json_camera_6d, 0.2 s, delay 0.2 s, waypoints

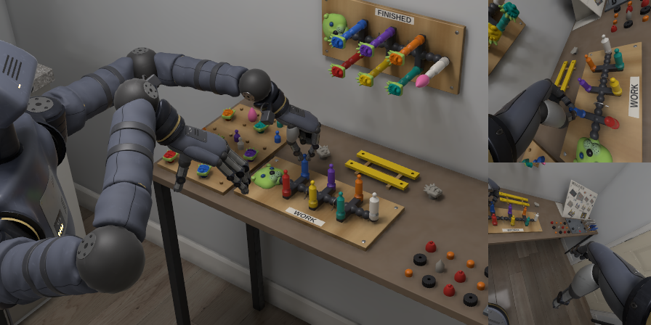R -60 37 1464, 7 81 59, 100 -9 0, 96, tips 15 -12 123, 21 106 124, 4 106 125, -13 107 122, -28 104 102. L 144 -16 1920, 7 81 58, -100 9 0, 0, tips 15 -38 124, 17 -54 125, 6 -44 64, -10 -42 57, -22 -41 52. Base. Camera 1205, -7 -81 -58
{"right": {"position": [-0.060, 0.037, 1.464], "rotation": [-0.054, -0.583, 0.811, 0.996, -0.089, 0.003], "gripper": 0.096, "thumb": [0.015, -0.012, 0.123], "index": [0.021, 0.106, 0.124], "middle": [0.004, 0.106, 0.125], "ring": [-0.013, 0.107, 0.122], "little": [-0.028, 0.104, 0.102]}, "left": {"position": [0.144, -0.016, 1.920], "rotation": [0.054, 0.575, -0.817, -0.996, 0.090, -0.002], "gripper": 0.000, "thumb": [0.015, -0.038, 0.124], "index": [0.017, -0.054, 0.125], "middle": [0.006, -0.044, 0.064], "ring": [-0.010, -0.042, 0.057], "little": [-0.022, -0.041, 0.052]}, "base": [0.000, 0.000, 0.000]}

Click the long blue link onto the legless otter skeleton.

{"right": {"position": [-0.057, 0.036, 1.466], "rotation": [-0.054, -0.581, 0.812, 0.996, -0.087, 0.005], "gripper": 0.096, "thumb": [0.015, -0.012, 0.123], "index": [0.021, 0.106, 0.124], "middle": [0.004, 0.106, 0.125], "ring": [-0.013, 0.107, 0.122], "little": [-0.028, 0.104, 0.102]}, "left": {"position": [0.144, -0.015, 1.921], "rotation": [0.054, 0.578, -0.814, -0.997, 0.082, -0.008], "gripper": 0.000, "thumb": [0.015, -0.039, 0.123], "index": [0.017, -0.053, 0.124], "middle": [0.006, -0.045, 0.063], "ring": [-0.010, -0.042, 0.056], "little": [-0.021, -0.041, 0.051]}, "base": [0.000, 0.000, 0.000]}
